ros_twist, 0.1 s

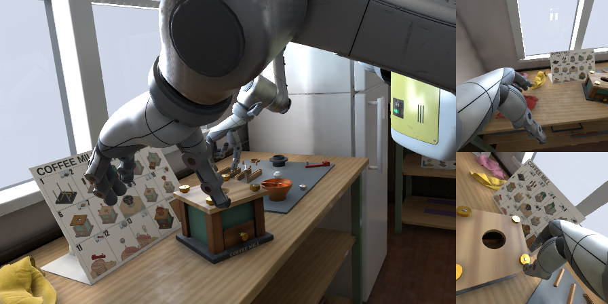R 531 -251 179, 0 0 -100, 100 -7 0, 20, tips 14 26 134, 17 76 135, 6 47 80, -11 43 71. L 582 419 342, -9 -50 -86, -94 33 -10, 104, tips 9 10 133, 25 -112 135, 6 -113 135, -11 -113 131. Base. Camera 514 845 473, 0 -97 -23, -100 2 -8

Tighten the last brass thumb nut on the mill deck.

right_twist: {linear: {x: 0.003, y: 0.001, z: -0.061}, angular: {x: 0.00, y: 0.00, z: 0.00}}
right_gripper: {position: 0.019}
right_thumb: {thumb_x: 0.000, thumb_y: 0.000, thumb_z: 0.000}
right_index: {index_x: 0.000, index_y: 0.000, index_z: 0.000}
right_middle: {middle_x: 0.000, middle_y: 0.000, middle_z: 0.000}
right_ring: {ring_x: 0.000, ring_y: 0.000, ring_z: 0.000}
left_twist: {linear: {x: 0.000, y: 0.000, z: 0.000}, angular: {x: 0.00, y: 0.00, z: 0.00}}
left_gripper: {position: 0.104}
left_thumb: {thumb_x: 0.000, thumb_y: 0.000, thumb_z: 0.000}
left_index: {index_x: 0.000, index_y: 0.000, index_z: 0.000}
left_middle: {middle_x: 0.000, middle_y: 0.000, middle_z: 0.000}
left_ring: {ring_x: 0.000, ring_y: 0.000, ring_z: 0.000}
cmd_vel: {linear: {x: 0.000, y: 0.000}, angular: {z: 0.00}}
